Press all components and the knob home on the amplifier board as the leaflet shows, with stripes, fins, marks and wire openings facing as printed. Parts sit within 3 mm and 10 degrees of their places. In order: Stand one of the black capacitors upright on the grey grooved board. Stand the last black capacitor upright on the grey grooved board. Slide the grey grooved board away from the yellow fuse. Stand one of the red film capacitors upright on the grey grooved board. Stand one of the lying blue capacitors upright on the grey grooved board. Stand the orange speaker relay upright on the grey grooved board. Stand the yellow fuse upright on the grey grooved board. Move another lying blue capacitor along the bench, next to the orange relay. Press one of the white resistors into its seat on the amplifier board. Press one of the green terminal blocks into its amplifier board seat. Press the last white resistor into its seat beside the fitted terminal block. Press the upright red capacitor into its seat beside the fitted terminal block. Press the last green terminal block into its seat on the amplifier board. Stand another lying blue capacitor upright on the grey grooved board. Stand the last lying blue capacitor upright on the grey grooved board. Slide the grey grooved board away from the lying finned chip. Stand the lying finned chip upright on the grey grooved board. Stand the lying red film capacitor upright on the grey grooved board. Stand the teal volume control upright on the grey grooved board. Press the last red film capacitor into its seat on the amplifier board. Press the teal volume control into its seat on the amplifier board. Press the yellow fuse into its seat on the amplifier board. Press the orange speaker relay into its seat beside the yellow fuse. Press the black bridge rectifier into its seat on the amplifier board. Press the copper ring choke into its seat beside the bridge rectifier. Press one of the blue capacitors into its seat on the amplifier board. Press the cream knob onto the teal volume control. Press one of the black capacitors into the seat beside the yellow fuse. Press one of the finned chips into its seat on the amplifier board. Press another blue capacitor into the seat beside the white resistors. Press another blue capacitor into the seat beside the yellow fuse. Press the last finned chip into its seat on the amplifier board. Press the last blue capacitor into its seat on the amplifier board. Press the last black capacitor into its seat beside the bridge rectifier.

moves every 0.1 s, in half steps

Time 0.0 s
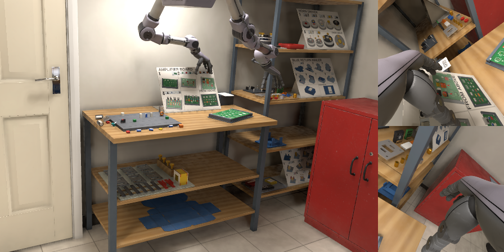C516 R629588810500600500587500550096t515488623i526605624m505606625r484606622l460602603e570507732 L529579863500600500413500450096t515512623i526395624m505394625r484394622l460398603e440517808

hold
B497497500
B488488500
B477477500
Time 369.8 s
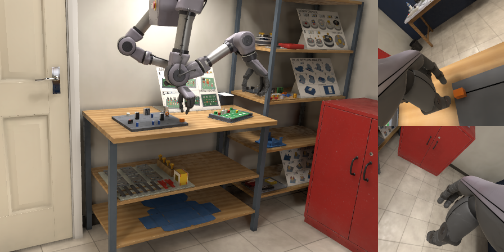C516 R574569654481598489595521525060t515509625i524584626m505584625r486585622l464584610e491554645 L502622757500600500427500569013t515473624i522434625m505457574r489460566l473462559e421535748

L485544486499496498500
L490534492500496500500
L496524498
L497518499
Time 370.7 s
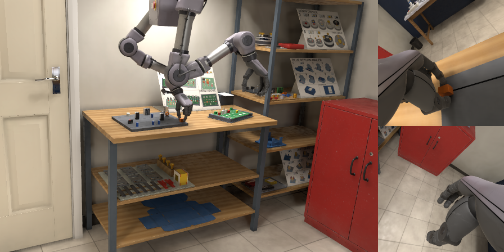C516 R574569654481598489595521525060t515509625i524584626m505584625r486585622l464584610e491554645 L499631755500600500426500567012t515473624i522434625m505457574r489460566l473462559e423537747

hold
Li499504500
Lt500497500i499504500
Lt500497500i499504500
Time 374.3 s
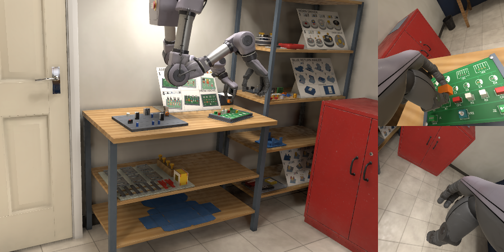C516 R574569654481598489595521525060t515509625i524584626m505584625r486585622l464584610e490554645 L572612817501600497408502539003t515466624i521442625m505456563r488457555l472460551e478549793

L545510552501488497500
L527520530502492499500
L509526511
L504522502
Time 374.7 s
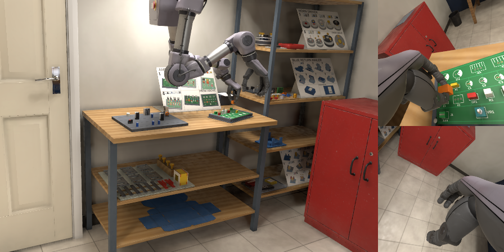C516 R574569654481598489595521525060t515509625i524584626m505584625r486585622l464584610e491554645 L577615823501600498406502534003t515466624i521442625m505456563r488457555l472460551e488548795

hold
L497504499
hold
hold
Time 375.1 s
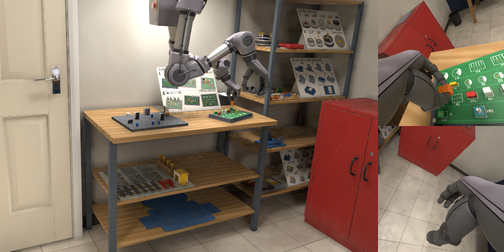C516 R574569654481598489595521525060t515509625i524584626m505584625r486585622l464584610e491554645 L577617823501600498406502534003t515466624i521442625m505456563r488457555l472460551e488548795

L499512498505504497500
L499522498507508496500
L498532497505508497500
L500532500
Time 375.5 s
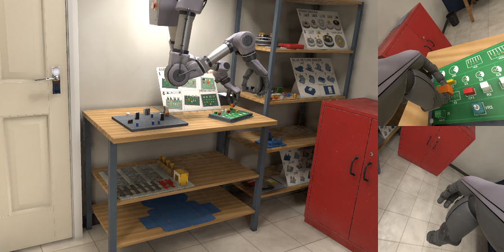C516 R574569654481598489595521525060t515509625i524584626m505584625r486585622l464584610e491554645 L577622822503600501408502539003t515466624i521442625m505456563r488457555l472460551e489548794

L500530500
L500524500
L500518500
L501512502
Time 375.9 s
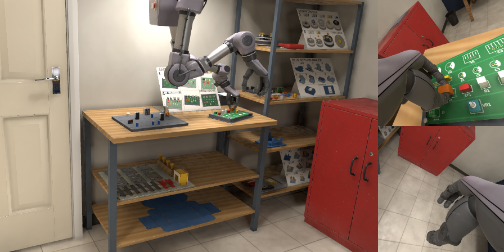C516 R574569654481598489595521525060t515509625i524584626m505584625r486585622l464584610e491554645 L577626823503600502408502539003t515466624i521442625m505456563r488457555l472460551e492548793

L500506500
L500502500
L499504498
L500506500
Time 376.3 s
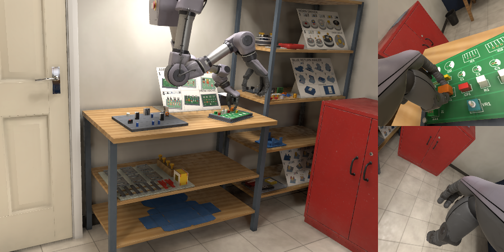C516 R574569654481598489595521525060t515509625i524584626m505584625r486585622l464584610e491554645 L577627823503600502408502539003t515466624i521442625m505456563r488457555l472460551e492548793

L497508499
L497508499
L496510498
L496510498
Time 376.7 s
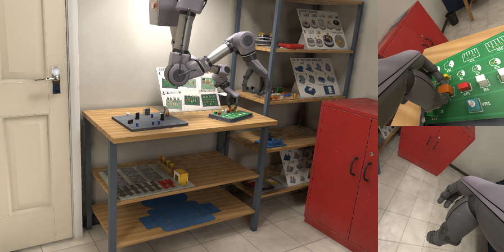C516 R574569654481598489595521525060t515509625i524584626m505584625r486585622l464584610e491554645 L577628823503600502408503539002t515466624i521442625m505456563r488457555l472460551e493548793

hold
L496508498
hold
hold
L496510498t504479492i498521491
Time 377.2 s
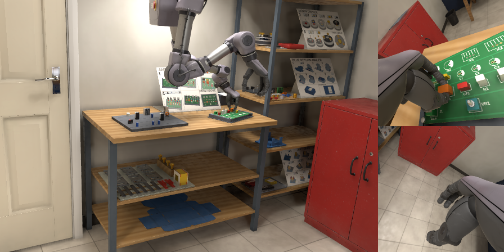C516 R574569654481598489595521525060t515509625i524584626m505584625r486585622l464584610e491554645 L577628823504600502408503539002t515466624i521442625m505456563r488457555l472460551e493548793

L496512498t504478492i498521490
L493514497
L492516495
L492516495
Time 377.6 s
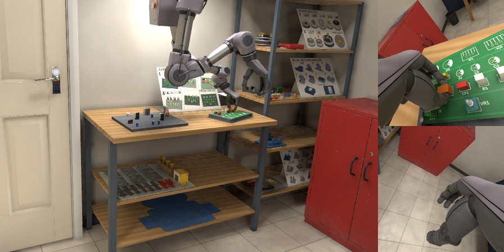C516 R574569654481598489595521525060t515509625i524584626m505584625r486585622l464584610e491554645 L577629823504600502408503538002t514466623i521442625m505456563r488457555l472460551e493548793

L492516495
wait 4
L496508498
L497502499t505483494i499516493
L499500498t502494498i500506498
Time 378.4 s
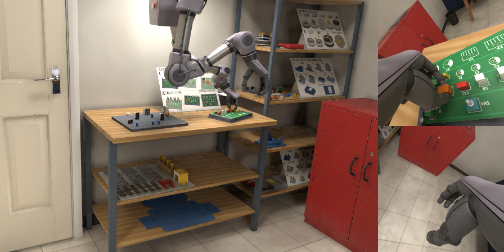C516 R574569654481598489595521525060t515509625i524584626m505584625r486585622l464584610e491554645 L577629823504600502408503538002t514466624i521442625m505456563r488457555l472460551e493547793

Lt499500500i500499500
L499502498t500501500
hold
Lt501501500i500500499
Lt500502500i500498500
Lt500502500
hold
Lt501501500i500498500m500501504r500502504l500501503
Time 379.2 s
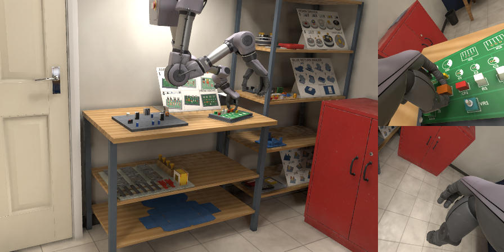C516 R574569654481598489595521525060t515509625i524584626m505584625r486585622l464584610e491554645 L577629822503600502408502538008t513470624i522438625m505456563r488457555l472460551e493547793

Lt501501500m500500506r500503506l500501504
Li500498500m500500507r500503507l500501505
Lt501501501m500500506r500501506l500501505
Li500499501m500501505r500500504l500501504
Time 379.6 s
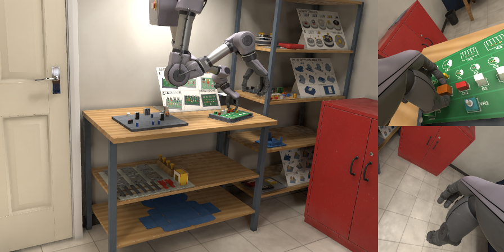C516 R574569654481598489595521525060t515509625i524584626m505584625r486585622l464584610e491554645 L577629822503600502408502539010t514471624i522436625m505456571r489460563l473462557e493547793

L500492500r500500503
L500484500m500500502
L500472500l500500501
L501462502t500497500i500503500
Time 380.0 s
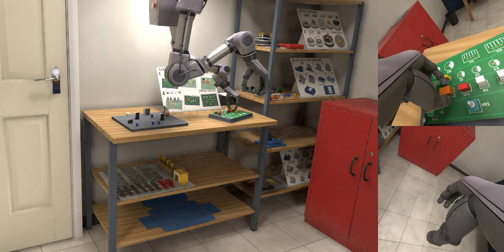C516 R574569654481598489595521525060t515509625i524584626m505584625r486585622l464584610e491554645 L577626822503600502408502538010t515471625i522436626m505457574r489460566l473462559e491548793

L501458502t500494499i499505499
L497458499498498501500t500498500i500502500
L484456493497492507500
L468462486495484515500i500499500
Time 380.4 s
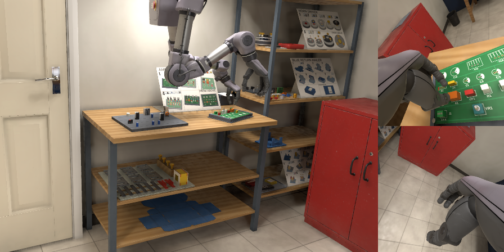C516 R574569654481598489595521525060t515509625i524584626m505584625r486585622l464584610e491554644 L577618822503600501407502537005t515468624i522439626m505457574r489460566l473462560e486548794

L447488478493470523500
L430516472492458530500
L412534466493444535500
L400538464496432537500
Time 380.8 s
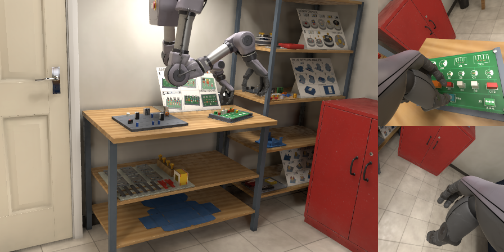C516 R574569654481598489595521525060t515509625i524584626m505584625r486585622l464584610e491554644 L564617817486599495402487515006t515469625i522438625m505457574r489460566l473462560e475551788

L391534465500420535500
L390524468504414530500
L394512475512410523500
L397502480515410517500
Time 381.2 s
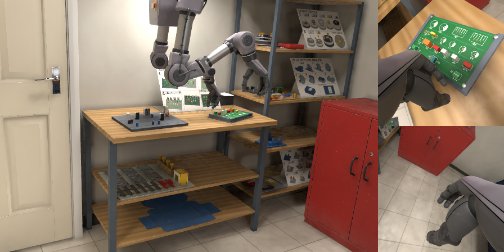C516 R574569654481598489595521525060t515509625i524584626m505584625r486585622l464584610e491554644 L539623809471593480419465453006t515469625i522438625m505457574r489460566l473462560e460553775

L400490485520410509500
L406480491525412504500
L409468496528414497500
L417462501530420492500
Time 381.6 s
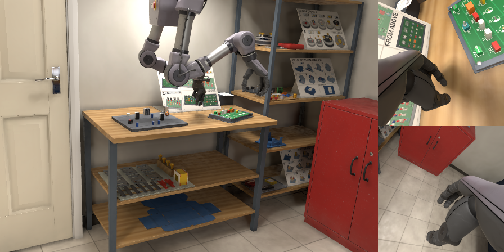C516 R574569654481598489595521525060t515509625i524584626m505584625r486585622l464584610e491554644 L520619806482596479465474410006t515469625i522438625m505457574r489460566l473462560e445550762

L424456506532428488500
L436458506530440487500
L451464504525454487500
L465470504520466490500
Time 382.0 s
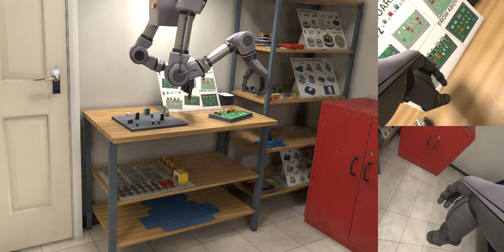C516 R574569654481598489595521525060t515509625i524584626m505584625r486585622l464584610e491554644 L507611807496600493504493400006t515469625i522438625m505457574r489460566l473462560e435546753

L480482502511482496500
L494496501503494498500
hold
hold
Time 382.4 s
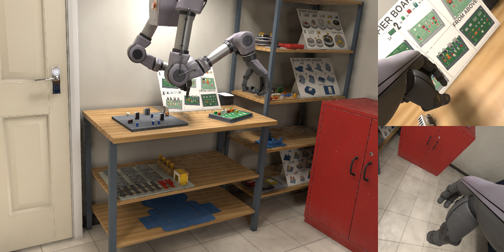C516 R574569654481598489595521525060t515509625i524584626m505584625r486585622l464584610e491554645 L504608808500600500516500401006t515469625i522438625m505457574r489460566l473462560e434545751

L502500499
B498497506
B495491516
B491485528
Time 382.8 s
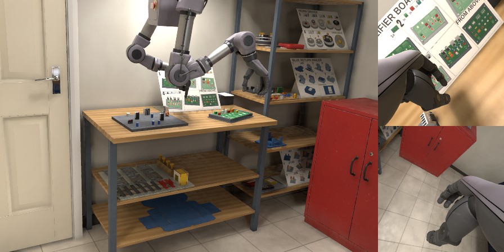C516 R575569655482598489594521528060t515509625i524584626m505584625r486585622l464584610e491554643 L500608807500600500519500402006t515469625i522438625m505457574r489460566l473462560e433545748

B487479540
B484474550
B481469560
B479466567
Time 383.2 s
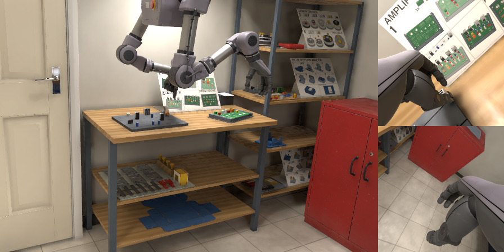C516 R577569656483598486590521539060t515509625i524584626m505584625r486585622l464584610e496554634 L484608797500600500531500405006t515469625i522438625m505457574r489460566l473462560e424545730

B478462575
B477459579
B476457581
B475457583
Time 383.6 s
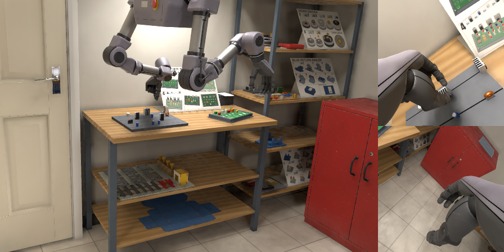C516 R581569661487598482577521560060t515509625i524584626m505584625r486585622l464584610e507554621 L456608774500600500554500416006t515469625i522438625m505457574r489460566l473462560e415545698

B476458581
B477459578
B478462573
B480465568
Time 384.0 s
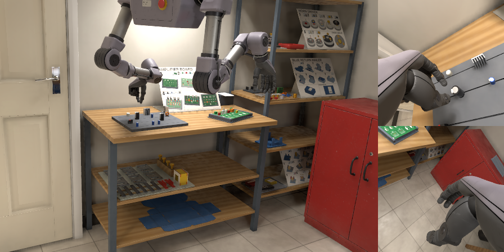C516 R584569665491598480561521576060t515509625i524584626m505584625r486585622l464584610e521554610 L437608748500600500571500430006t515469625i522438625m505457574r489460566l473462560e414545664

B482470559
B485474550
B488480539
B491486528
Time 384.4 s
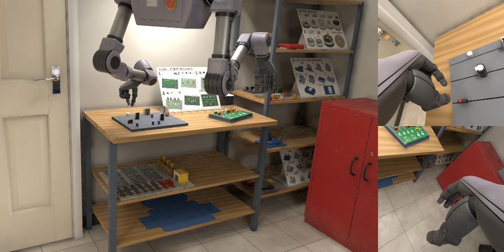C516 R585569669494598479551521584060t515509625i524584626m505584625r486585622l464584610e531554605 L428608730500600500580500440006t515469625i522438625m505457574r489460566l473462560e417545642

B494492517
hold
hold
hold
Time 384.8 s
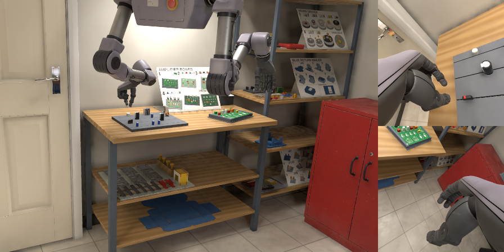C516 R585569670494598479549521585060t515509625i524584626m505584625r486585622l464584610e534554604 L427608728500600500581500442006t515469625i522438625m505457574r489460566l473462560e418545638

hold
hold
hold
L500514500
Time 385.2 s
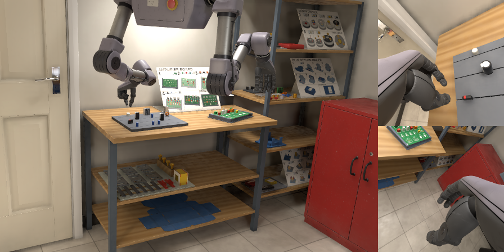C516 R585569670494598479549521585060t515509625i524584626m505584625r486585622l464584610e533554604 L427608728500600500581500442006t515469625i522438625m505457574r489460566l473462560e418545638

L498530501
L498546501
L498550501
L499544498
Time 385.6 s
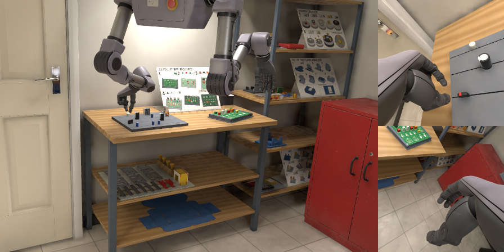C516 R585569669494598479549521585060t515509625i524584626m505584625r486585622l464584610e533554603 L427617728500600500581500442006t515469625i522438625m505457574r489460566l473462560e419546640

L499530498
L500516500
hold
hold
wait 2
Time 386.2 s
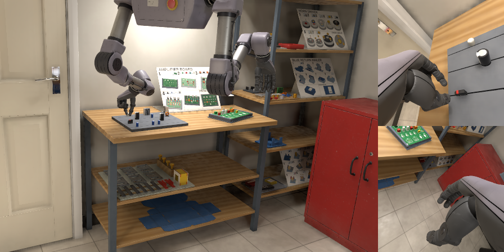C516 R585569669494598479549521585060t515509625i524584626m505584625r486585622l464584610e533554603 L427620728500600500581500442006t515469625i522438625m505457574r489460566l473462560e420546641

hold
hold
L499498503
hold
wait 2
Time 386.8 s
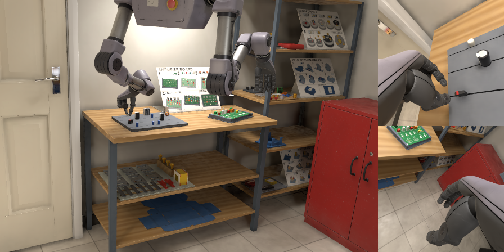C516 R585569669494598479549521585060t515509625i524584626m505584625r486585622l464584610e534554603 L427620729500600500581500442006t515469625i522438625m505457574r489460566l473462560e419546641

L507522508
L513542513
L514544512
L509534507
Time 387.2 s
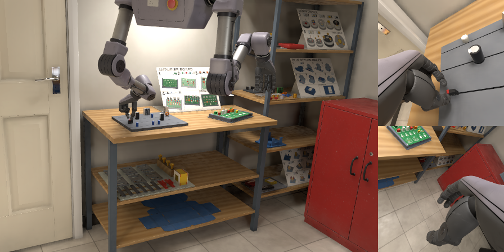C516 R585569670494598479549521585060t515509625i524584626m505584625r486585622l464584610e533554604 L429627731500600500581500442006t515469625i522438625m505457574r489460566l473462560e422548644

L502526503
L501518502
L500510500
L500504500
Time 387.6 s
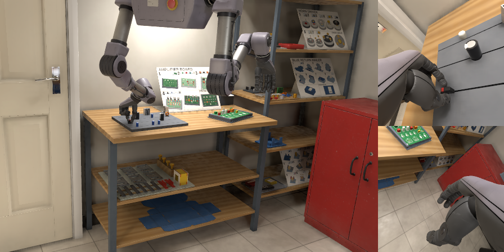C516 R585569670494598479549521585060t515509625i524584626m505584625r486585622l464584610e533554604 L429631731500600500581500442006t515469625i522438625m505457574r489460566l473462560e423549646

L500502500
Lt500497500i500501500
Lt500494500i500504500
Lt500494500i500504500
Lt500494500i499505500
